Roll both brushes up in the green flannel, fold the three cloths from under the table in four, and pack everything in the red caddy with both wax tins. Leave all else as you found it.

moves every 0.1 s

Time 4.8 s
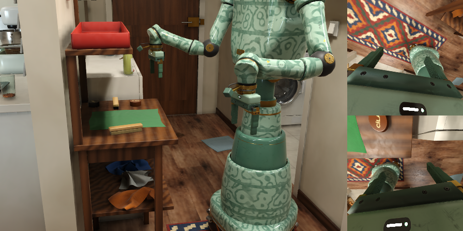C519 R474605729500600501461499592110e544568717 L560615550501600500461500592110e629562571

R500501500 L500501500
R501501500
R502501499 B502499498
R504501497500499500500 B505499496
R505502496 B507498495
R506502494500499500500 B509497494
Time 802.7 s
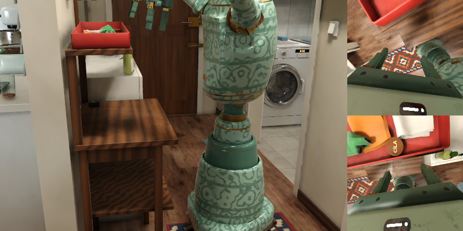C519 R448529694470595494481500598080e489483763 L482535595483598496547512587088e543491547

R519529513
R513535511
R507538509
R503538507
R501539507499500500500
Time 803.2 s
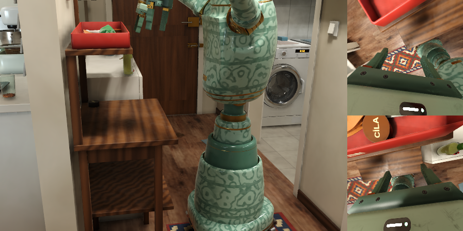C519 R452545698470595494481500598080e488490771 L481535595483598496547512587088e543491547

R500541506
R500543506
R500544505
R501545505
R501546505
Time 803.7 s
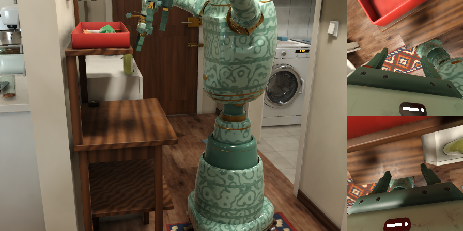C519 R452570702470595494481500598080e484502773 L481535595483598496547512587088e543491547

R500546505
R499546505
R499546505499500501500
R498546505499500502500
R495547504499500503500
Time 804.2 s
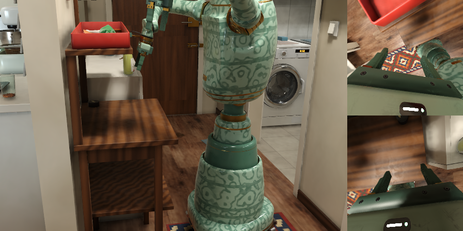C519 R451594704468595494481500598080e481516774 L482535595483598496547512587088e543491547

R492548504499500503500
R489547503499500503500
R488544502499500503500e496523494
R487539501499500503500e496519493
R485533501499500503500
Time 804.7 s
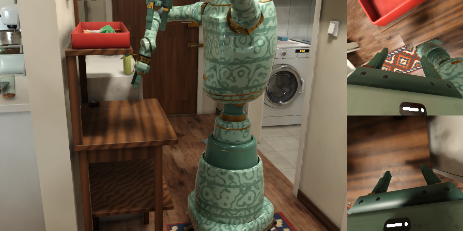C519 R445616706464593493481500598080e479530771 L481535595483598496547512587088e543491547

R483526500499500503500
R482521499499500503500
R478517497499500504500
R475515496499500504500
R472513496499500503500
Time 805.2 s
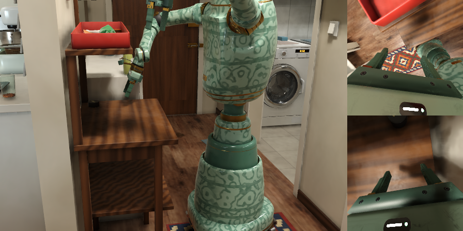C519 R434626705459591492481500598080e477537767 L481535595483598496547512587088e543491547

R470511496499500503500
R470509495499500503500e494503485
R471507494499500503500
R472504495
R476503496500500502500
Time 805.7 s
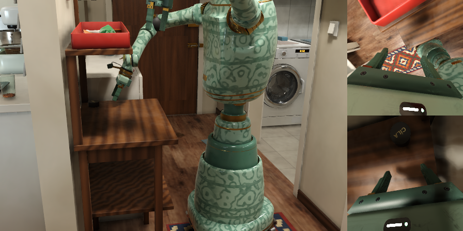C519 R418630703455589491481500598080e474540759 L481535595483598496547512587088e543491547

R485501497
hold
hold
hold
R490504500
